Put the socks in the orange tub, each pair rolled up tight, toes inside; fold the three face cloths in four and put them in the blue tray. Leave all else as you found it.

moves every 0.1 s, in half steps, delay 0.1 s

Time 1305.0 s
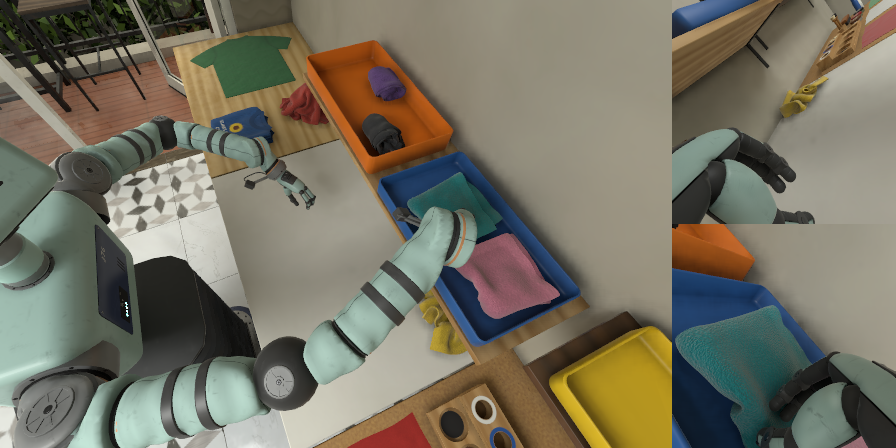C559 R561639329502599513578491562016t513525605i518554606m504554605e488617263 L481699387521596483410526535029t512481604i518440606m503440605e381663424

R493474498494488497500t500497500i499503500m500503501
R492468500493486495500t500497500i500504500m500503501
R490468501495484494500
R489476502496478490500t500496500i501503500m500503500
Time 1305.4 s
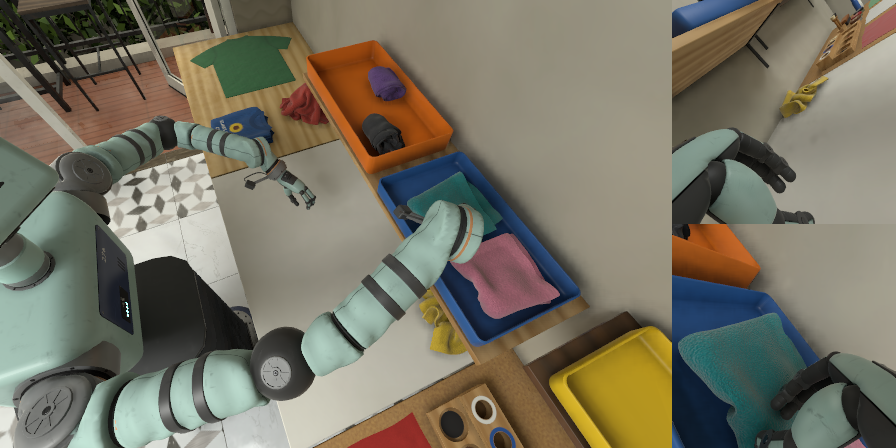C559 R561635329502600509573492568022t513522605i517556606m503557605e487614267 L481699387521596483410526535029t512481604i518440606m503440605e381663424

R489488502495472486500t500498500m500501500
R490496504494470484500t500496500i500504500m500503500
R490496504494470484500t500498500i500501500m500501500
R490496504495470483500t500495500i500504500m500505500
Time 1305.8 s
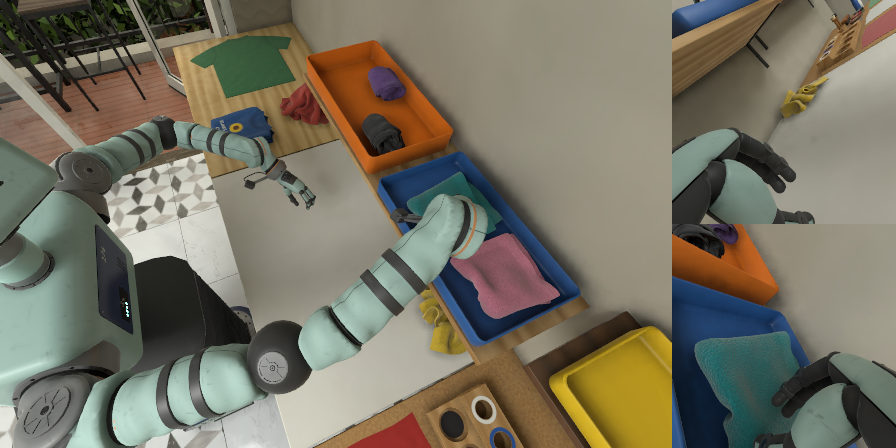C559 R560632330510599506558489581028t513519605i518560606m503559606e486613268 L481699387521596483410526535029t512481604i518440606m503440605e381663425

R488494505496470484500t500498500i500501500m500502500
R488494505496470484500t500495500i500505500m500505500
R488496505495470483500t500499500i500501500m500501500
R490496504494470484500t500495500i500505500m500505500
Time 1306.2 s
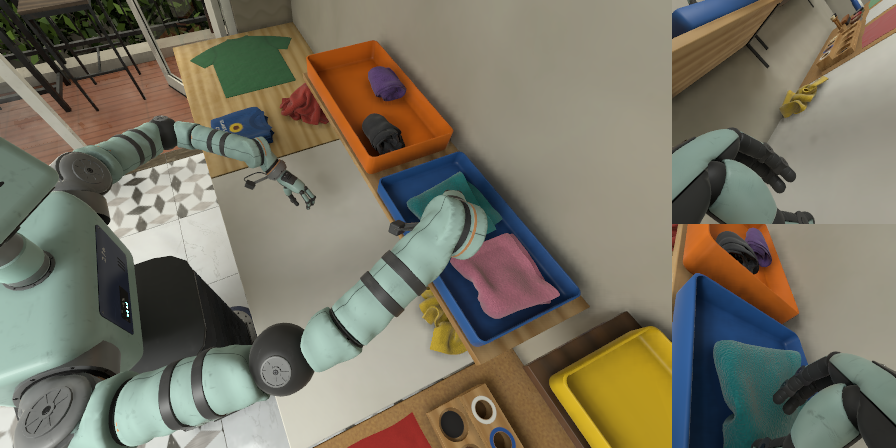C559 R559631332521598506536486592035t513516605i518563606m503563606e487615267 L481699387521596483410526535029t512481604i518440606m503440605e381663425

R490496504495468486500t500499500i500501500m500501500
R488496505495468486500t500494500i500506500m500505500
R487496504495470483500t500498500i500501500m500501500
R487496504495470483500t500494500i500506500m500506500
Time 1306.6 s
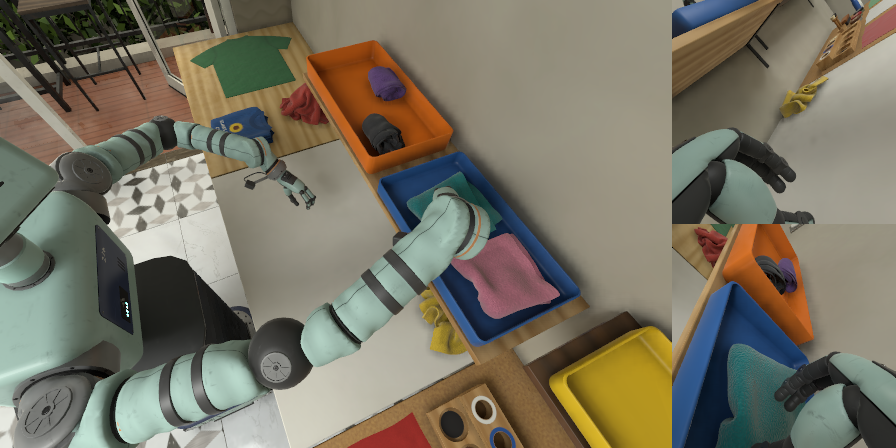C559 R558631334531595508511488599042t512512605i518567606m503567606e486614270 L481699387521596483410526535029t512481604i518440606m503440605e381663425

R489496502496470484500t500498500i500502500m500502500
R489496502495470486500t500494500i500506500m500506500
R490496504494470484500t500498500i500502500m500502500
R487496504495470483500t500494500i500505500m500506500e477472543
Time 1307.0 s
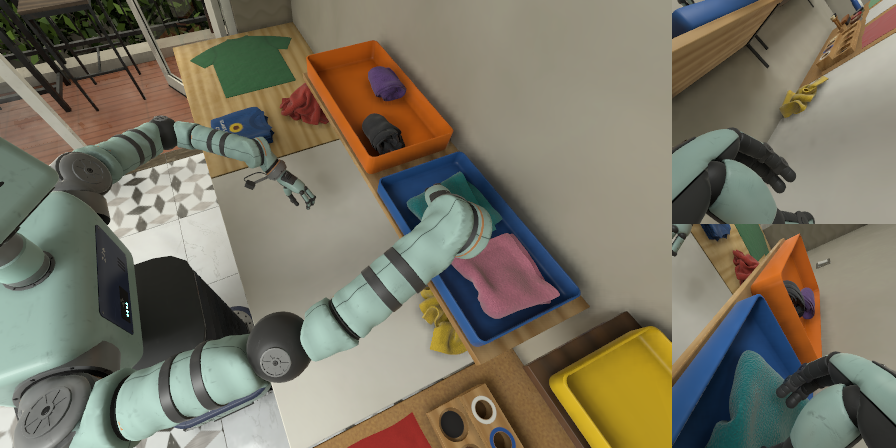C559 R557630335540591513487492599051t512508605i518571606m503571606e485613272 L481699387521596483410526535029t512481604i518440606m503440605e381663425

R486496502496472484500e486484523
R489506499496484490500e500506503
R493516495497494497500e512518489
R496520493e514524479
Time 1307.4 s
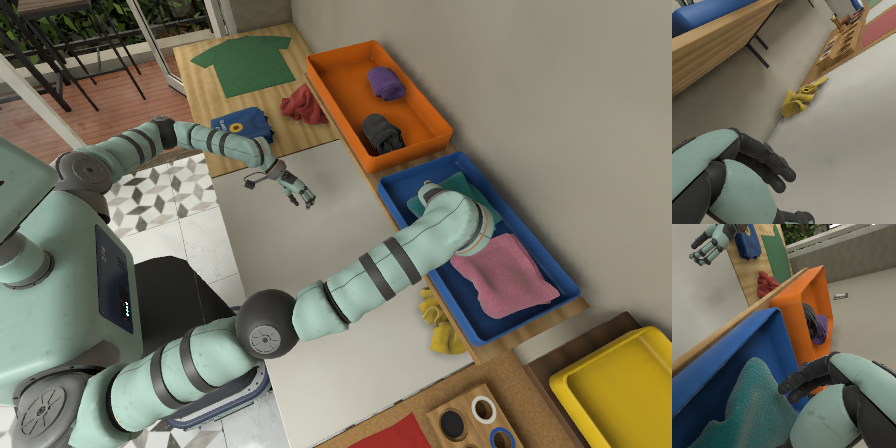C559 R556631337546587518468497595061t512503605i518576606m503577606e482610277 L481699387521596483410526535029t512481604i518440606m503440605e381663425

R496522493
R493522495
R493520495
R493520495i500501500
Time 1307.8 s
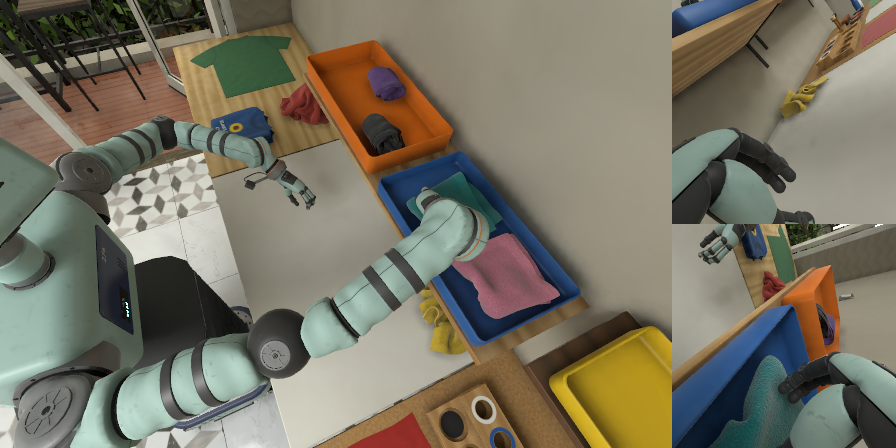C559 R556636337546587518467498594062t512502605i518576606m503577606e486616272 L481699387521596483410526535029t512481604i518440606m503440605e381663425

R496518496t501507500i500496500m500497499
R496510496t501514500i500492500m500495499
R494502497t501518499i500489500m500494499
Rt502512499m500495500
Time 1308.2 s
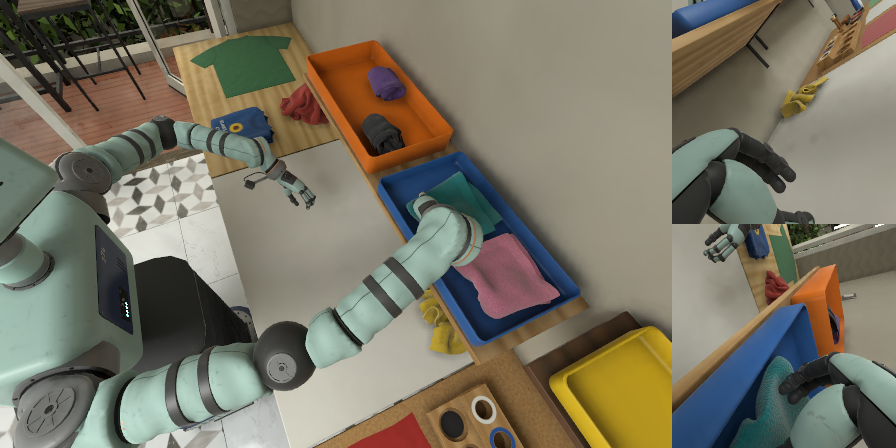C559 R556639337546587518467498594055t512506605i518574606m503574605e487619269 L481699387521596483410526535029t512481604i518440606m503440605e381663424

Ri500493499m500494500
Ri500495499m500493500
Rt501501500
Rm500496500
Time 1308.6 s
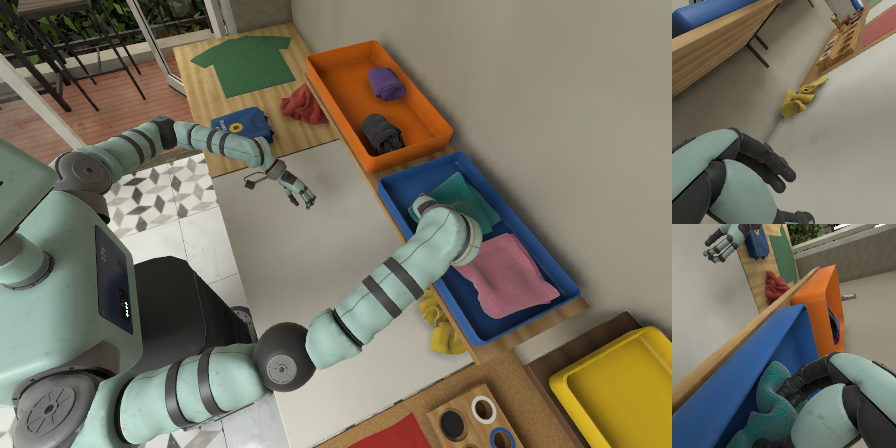C559 R556639337546587518467498594037t512517604i517566605m503567605e487620269 L481699387521596483410526535029t512481604i518440606m503440605e381663424

Rt501500500
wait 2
Rt501500500
hold
Rt501499500i500499500
R497500497t501494501i500504501m500505501
Rt501495500i500503500m500504500
R497500500t501490500i500509500m500510500
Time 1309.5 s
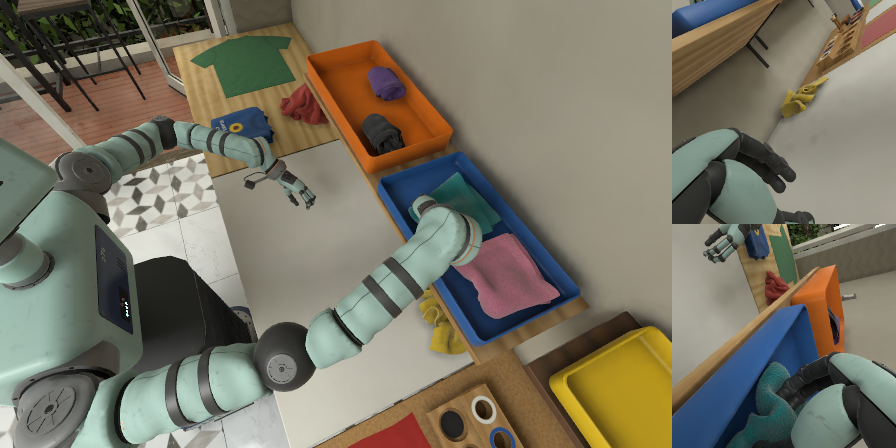C559 R555639337546587518467498594038t512514604i517566605m503565605e487620269 L481699387521596483410526535029t512481604i518440606m503440605e381663424

Rt501496500i501503500m500503500
R496500501t501491500i501508500m500506500
Rt502495500i501504500m500502500
R496500498t502489500i501511500m500507500
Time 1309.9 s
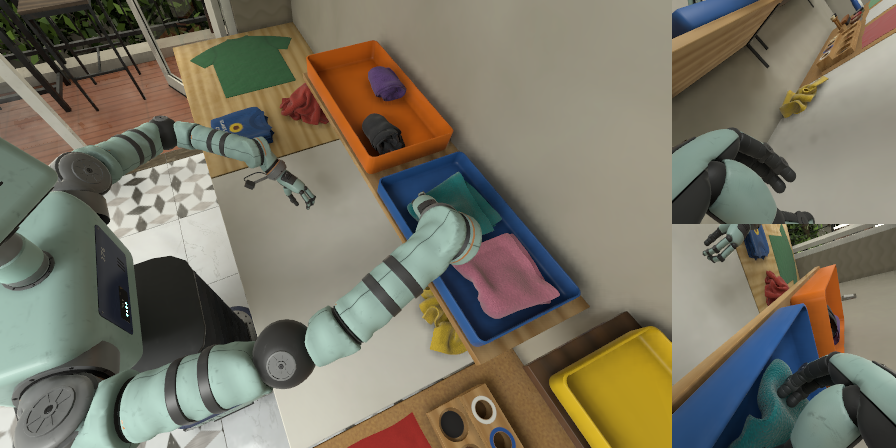C559 R555639338546587518467498594051t512508604i517571605m503572605e487619270 L481699387521596483410526535029t512481604i518440606m503440605e381663424

R496500498t502493500i501506500m500503500
R496500498t502489499i501510499m500507500
R497500500499500499500m500504500
R497500500t502487498i501513498m500509500
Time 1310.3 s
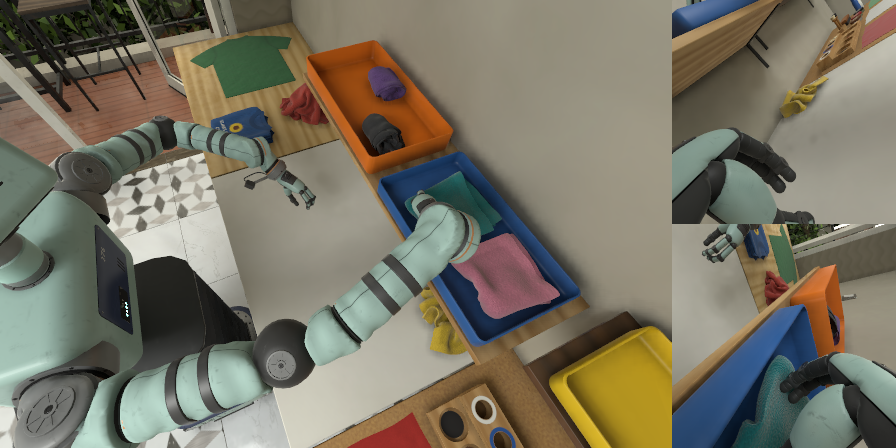C559 R555639338546587518467498594066t512499604i518579605m503578605e487619270 L481699387521596483410526535029t512481604i518440606m503440605e381663424

R494498500t502485496i501514496m500510500
Rt502487495i501512495
Rt501493496i500507496
Rt499503501i500504497
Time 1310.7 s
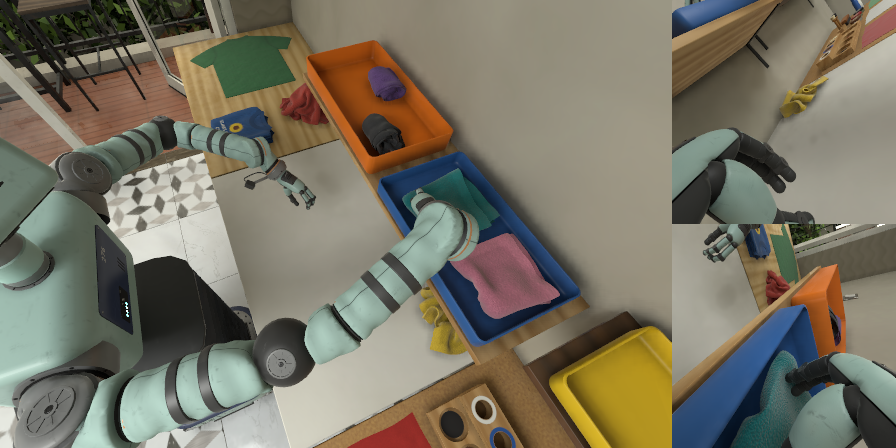C559 R555640339546587518467498594080t514484601i518592603m503588606e487619270 L481699387521596483410526535029t512481604i518440606m503440605e381663425

Rt500506503i500503498
Rt500507504i500502499
Ri500501499
R494500497t498503501
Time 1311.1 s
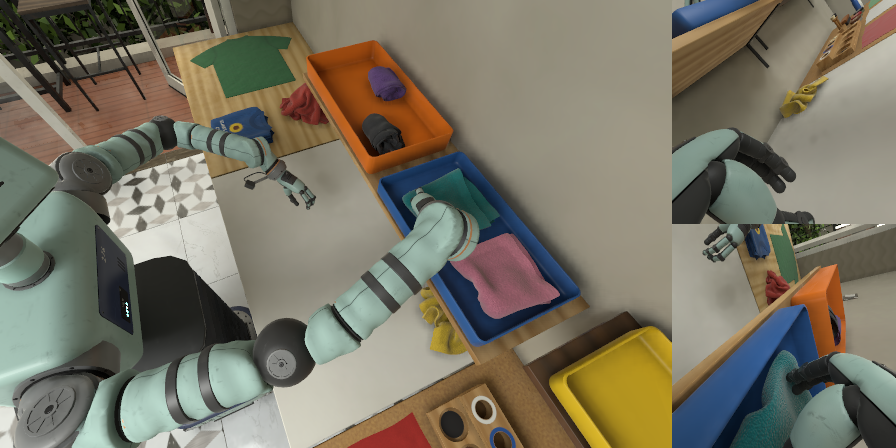C559 R555639339546587518467498594080t514487602i518593603m503590605e487619270 L481699387521596483410526535029t512481604i518440606m503440605e381663425

Ri501500500
hold
Ri501500500
Ri501500500
R496496496i501499500
R495486494
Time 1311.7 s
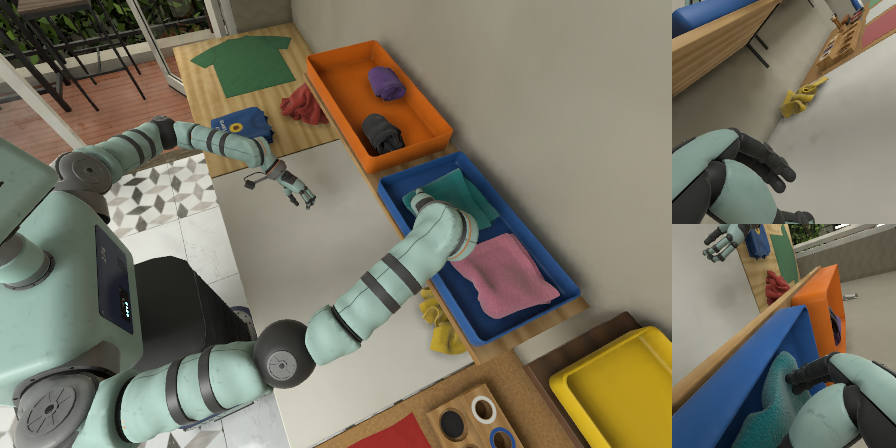C559 R555640339546587518467498594080t513490603i518591604m503590605e487620270 L481699387521596483410526535029t512481604i518440606m503440605e381663425

R493472495
R490466495
R490464492500502500500t500503501i500499501m500498500
R495464480501508504500i499499500m500496500
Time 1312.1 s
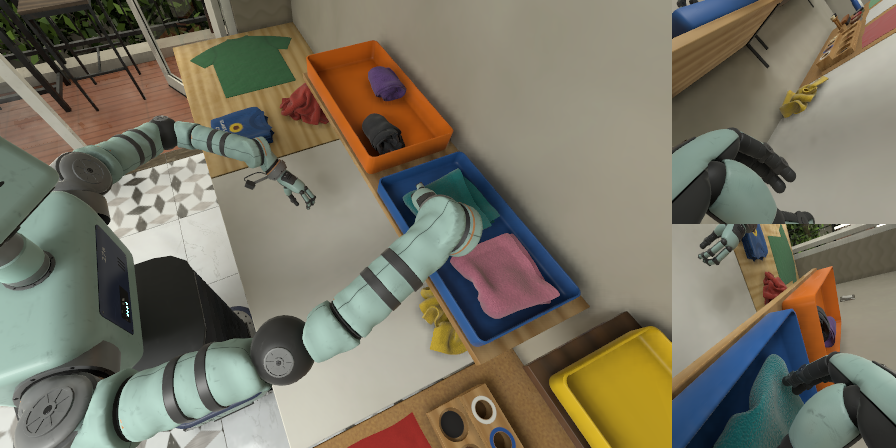C559 R554634338546587518467498594080t513490603i518587605m503590605e486617270 L481699387521596483410526535029t512481604i518440606m503440605e381663425

R500470465504514510500t500505501m500499500
R505472455506518513500i500497500m500495500
R508472452505520514500t500506501i500496501m500499500
R506470454504522513500t500501500i500498500
